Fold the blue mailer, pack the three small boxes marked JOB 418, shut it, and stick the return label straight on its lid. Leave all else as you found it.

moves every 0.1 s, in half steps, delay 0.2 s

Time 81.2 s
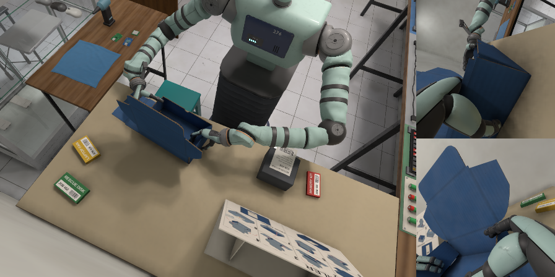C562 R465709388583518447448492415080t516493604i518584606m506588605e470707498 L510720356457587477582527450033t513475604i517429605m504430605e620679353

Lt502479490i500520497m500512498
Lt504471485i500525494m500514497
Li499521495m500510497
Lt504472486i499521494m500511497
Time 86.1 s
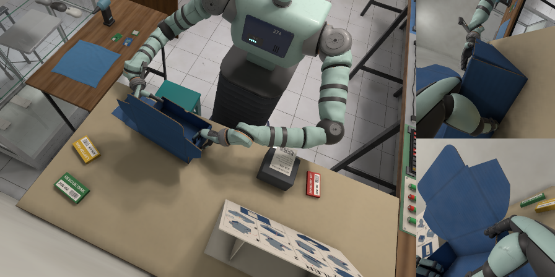C562 R465709388583518447448492415079t516494604i518584606m506587605e470707497 L510722357459589479584527452009t509474605i519454607m503451607e618680353

Lt500496499i500498500
R504500502
R506502503501498501500 Li500497501
R506504503503498503500 Lt500496499
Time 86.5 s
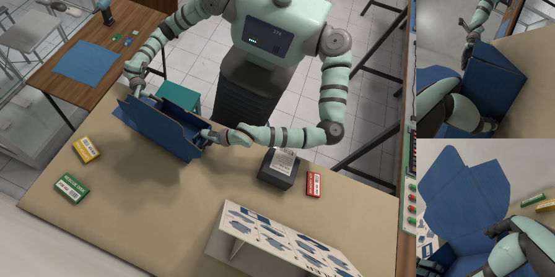C562 R465709388583518447448492415079t515494604i518584606m506586605e470707497 L510722357458588479583528452009t509474606i519453607m503451607e619680354

Lt500495499
hold
hold
L501508499497502503500t500500499i501493499m500496500
L503514497493504504500t502504498i500487497m500493499
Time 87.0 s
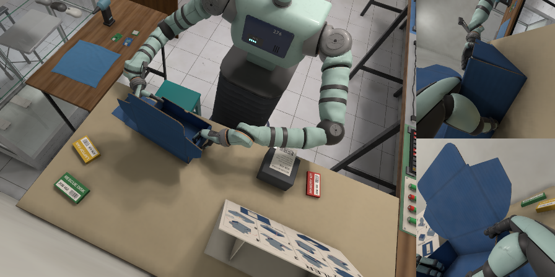C562 R465709388583519448448492415078t515494605i518584606m506587605e470707498 L510722356458588479583528452009t509473605i519451607m503451607e619680354

L503516497t503504498i500486495m500494499
Lt504504499i499496499m500497499
Lt502501500i499503501m500500499
L503518497t501499501i499506501
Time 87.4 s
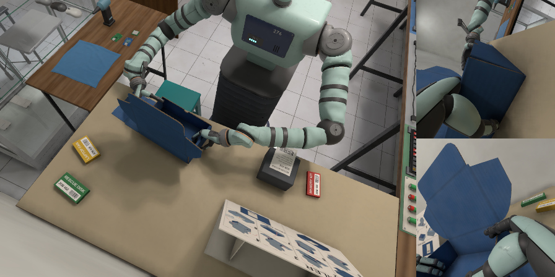C562 R465709388583519448448492415078t515495605i518584606m506588605e470707498 L510722356457587478582528450020t511475604i519441604m503446606e619680354

hold
hold
Li500501500
hold
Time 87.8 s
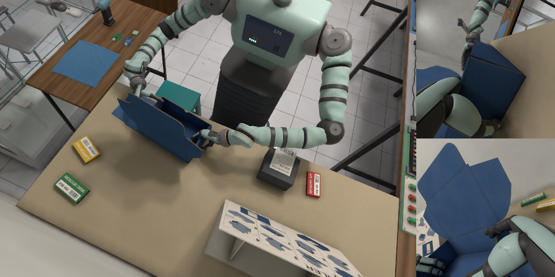C562 R465709388583519448448492415078t515495605i518584606m506588605e470707498 L510722356457588478582528450018t513476604i518444605m503445605e619680354

L503518497
L503524497
L503532497
L503538497
L504542496
L504542496
R499500496 L499500496500500500500t500501500
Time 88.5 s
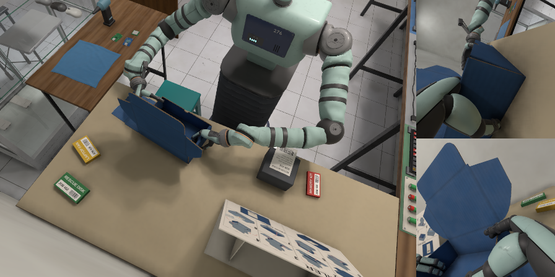C562 R466709388583519448448492415078t515495605i518584606m505588605e470707498 L510723357457588479582528451018t513476604i518445605m503446605e618680354

L499500496
R501500499500500500500
hold
hold
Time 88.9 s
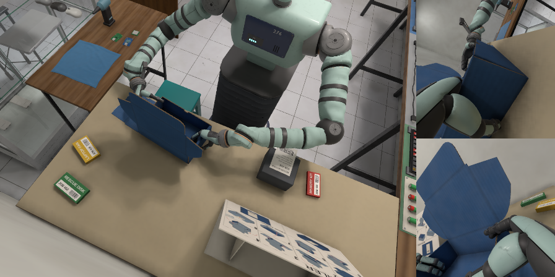C562 R465709388583519448448492415079t515493604i518584606m506586605e470707498 L509723356459589481583528452018t513476604i518445605m503446605e618680353

R501500501
hold
hold
L504466499502496493500t500503500i500497500m500496500
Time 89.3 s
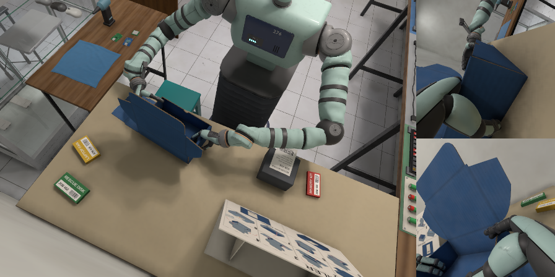C562 R465709388583519448448492415079t515494604i518584606m505586605e470707498 L509722356458588480583529451019t513477604i518445605m503446605e618680354

L504430496506492483500t500508500i500491500m500491500
L502422496515488481500t500513500i500486500m500486500
L500432500519484482500t500517500i500483500m500484500
L493448504517478483500t500516500i500485500m500484500
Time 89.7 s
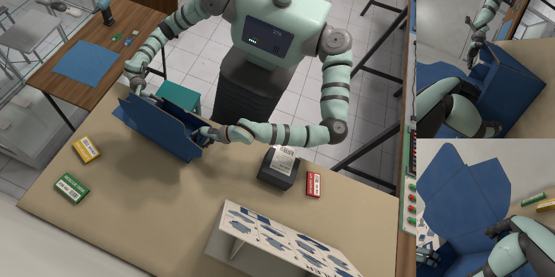C562 R465709388583519448448492415079t515494604i518584606m505586605e470707498 L510713355466592482587523456030t513482605i518439605m503439605e617674351

L488466508516474485500
L481482512515472486500
L477492516512472489500
L475496518513470490500
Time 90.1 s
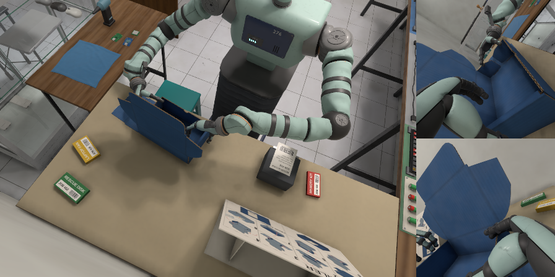C562 R465709388583519448448492415079t515494604i518584606m505586605e470707498 L508704357480598490595517475064t513499605i518423605m503422605e612662349

L477496519513470490500
L478496518512470489500
L477496516512470489500
L477496516510470490500
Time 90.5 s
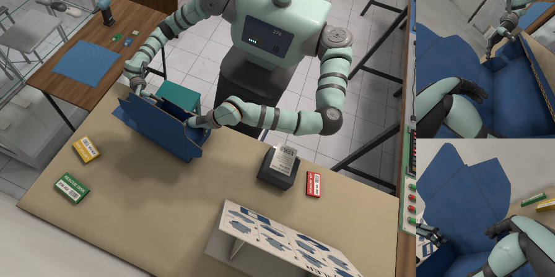C562 R465709388583519448448492415079t515494604i518584606m505586605e470707498 L503703361490599496600510498066t513500605i518422605m503421605e604658351

L478502518510472490500
L474532519507482493500
L473566518
L481586512
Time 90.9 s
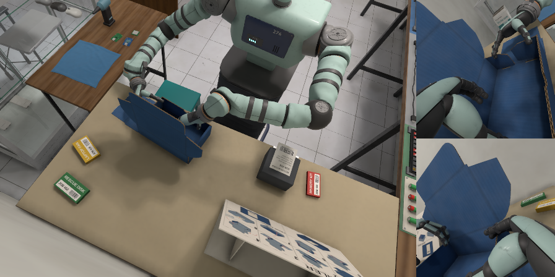C562 R465709388583519448448492415079t515494604i518584606m505586605e470707498 L498705365498600503598501520066t513500605i518422605m503421605e595655354

L491588508
L500560506e493534513
L503526503
L503516500
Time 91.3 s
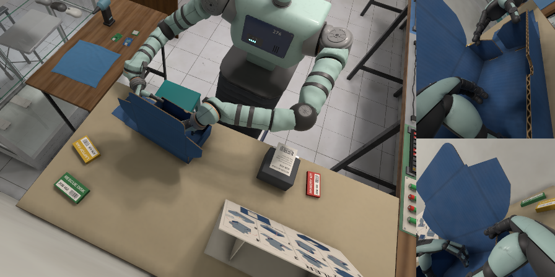C562 R465709388583519448448492415079t515494604i518584606m505586605e470707498 L494723367499600504598500521066t513500605i518422605m503421605e589665358

L503520500
Lm501500501
hold
hold
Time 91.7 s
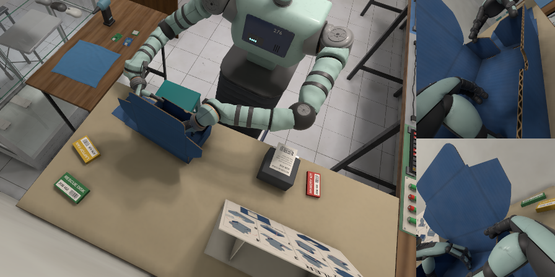C562 R466708388583519448448492415079t514494604i518584606m505587605e470707498 L493724367498600503598501521066t512500604i518422605m503422604e588666359

L506520500m501499502
Lt501499500
R506500494
R512498492 Lm501499502
R516498491
R516494491
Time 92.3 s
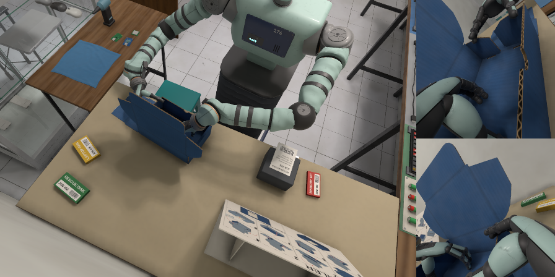C562 R466709388583519448448492415079t514493604i518584606m505587605e470707497 L493724367498600503598501521066t512501604i518422605m503422604e588667359

R512476492 Lt501498501
R504460496500500503500 Lm501498503
R489460503500498511500t500499500i500503499
R474466508499496520500
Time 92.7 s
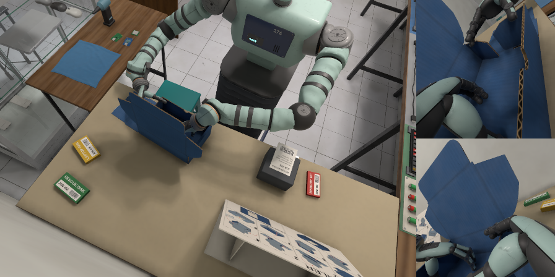C562 R469706386583519448448492415080t513493604i518584606m504587605e469706497 L493724367498600503598501521066t513501604i518422605m503422605e589667359

R463474513501494527500t500499500 Lt501498500
R456480517502492531500 L504522502503500497500m501497502
R453482517501492533500
R454482516499492534500
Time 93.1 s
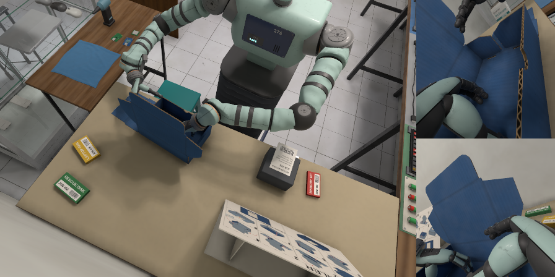C562 R464700388581531450452486413081t513492604i518585606m503587605e464700498 L493724367497600502598502521066t513500605i518422605m503422606e589667359

R456482517500492535500
R457486519502492534500 Lm501497501
R467494515501488533500 Lt501497500
R480502511501484530500 Lt501497501m501496501
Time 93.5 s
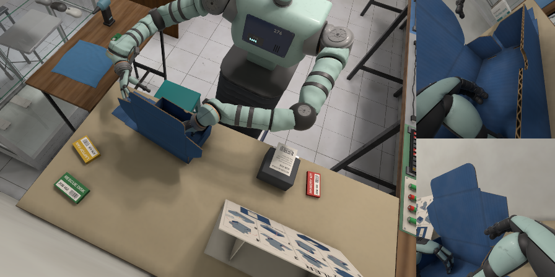C562 R453697393573551455463475411081t513492604i518585606m503587605e459694498 L493724367497600502598502521066t513501604i518422605m503422606e589667359

R484506509499482528500
R486506511499482528500
R486506511501482530500
R487508510501480530500
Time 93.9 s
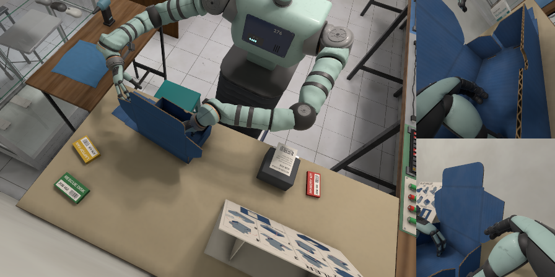C562 R447697396564567463480468408081t513492604i518585606m503587605e457690496 L493724367498600503598502521066t513500605i518422605m503422605e589667359

R487508510499480528500
R486508511501482527500 Lt501497500
R487506512502482528500
R488508511501480530500 Lm501496502
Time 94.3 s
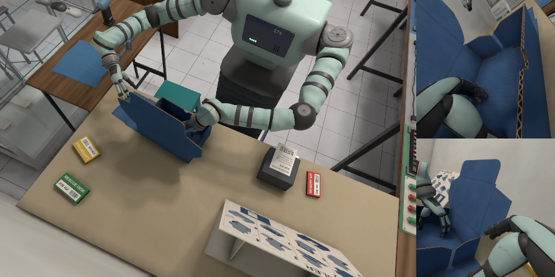C562 R444700399552580471501465406081t513492604i518585606m503587605e455688494 L493724367498600503598501521066t513500605i518422605m503422605e589667359

R487508510501480530500
R487508510501482527500
R493504507501490516500
R499500501500496506500
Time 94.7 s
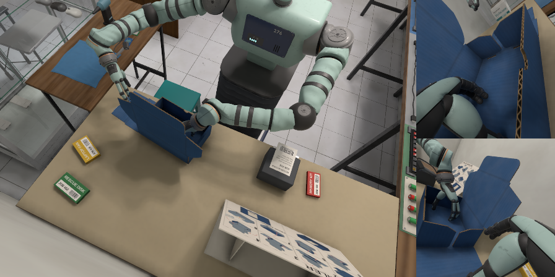C562 R440702402537590478522468408081t513492604i518585606m503587605e454686492 L493724367498600502598502521066t513500604i518422605m503422605e589667359

Lm501495501
hold
hold
hold
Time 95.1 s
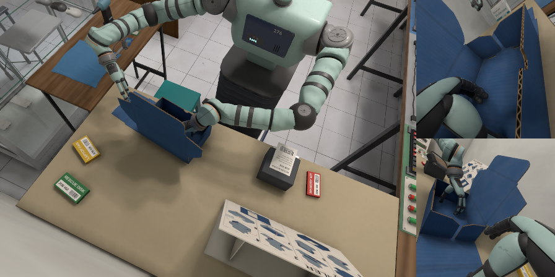C562 R439703403531593480529470409081t513492604i518585606m503587605e453685492 L493724367498600502598502521066t513500604i518422605m503421605e589667359

hold
R501498499
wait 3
Ri499503499m500495500 Lm502495502
Rt500499500i498503499m500476495
Rt500498500i496503499m501457478
Ri496502499m501460465 Lm501495502
Ri498502499m500477465
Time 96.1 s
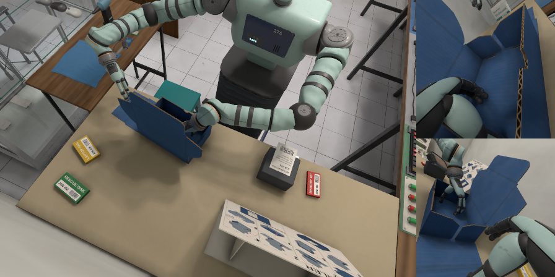C562 R439703403531593480529470409078t513491604i517587605m503578605e453685492 L493724367498600502598502521066t513500604i518422605m504421605e589667359

Ri498502499m500491479
Rt500499500m501498494 Lt501496501
Rm500499497
L503522500
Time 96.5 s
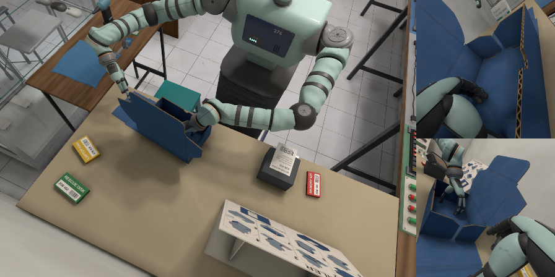C562 R439703403531593480529470409060t513490603i514587604m505538566e453685492 L493724367497600502598502521066t513500604i518422605m504421605e589667359

hold
R496506496501498501500t500505502i500494501
R487518495503494506500t500509500i500489494 Lm501494501
R482524495504490510500t500512495i500489491
R482528495503488511500t500510494i500492488
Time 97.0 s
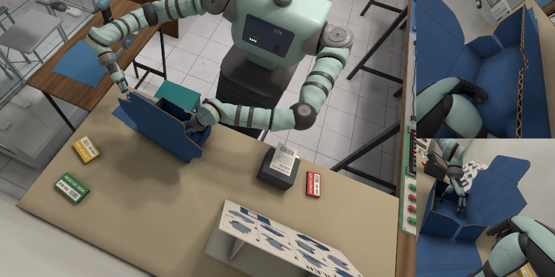C562 R439704403531593480530471409058t513490603i513585605m505537563e453685491 L493724367498600502598502521066t513500605i518422605m504422605e589667359

R480528494503488511500i500499494
R479528495504490510500t500501493i500497495
R486520497503492509500
R493508498t499499490
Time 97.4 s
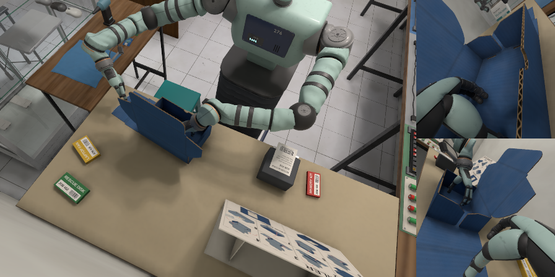C562 R435710402525596484540475412035t512507606i513572595m505537563e453685486 L493724367498600502598502521066t513500605i518422605m504422605e589667359

Rt499501493 Lt501496500
Rt500501500i500498499m500500499
Rt500505501i500494499m501500498
R500516500t500502498i499501500m501500500 Lm500494501
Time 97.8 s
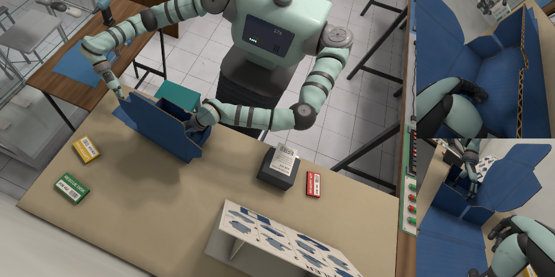C562 R432713402522597486544478413033t513507593i513569592m505537563e453685484 L493724367498600502598502521066t513500605i518422605m504422605e589667359

R497546500t500500497
R496558501t500499497m500500501 Lt500496500m500494501
R497546500
R501532499
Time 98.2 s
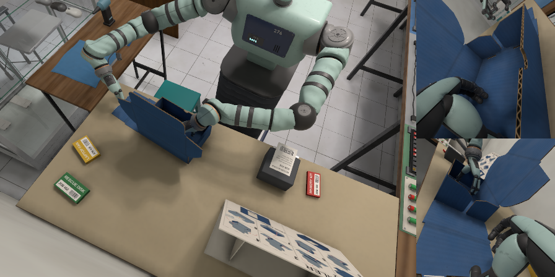C562 R432719402522597486544478413031t513509592i513569592m506537563e454688484 L494724367498600503598502521066t513500604i518422605m503421605e589667359

R503524497 Lt501496501
R504516496
R512508492
R513506490
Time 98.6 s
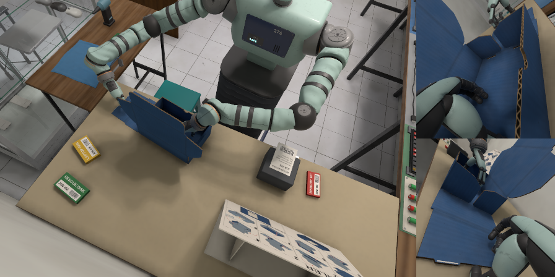C562 R432726402522597486544478413032t513509591i513570592m505537563e456691483 L493724367498600503598502521066t513500604i518422605m503421605e589667359

R507502493497500497500
R506498494497500494500
R504492496497500494500 Lm501494502
R504482496492498488500
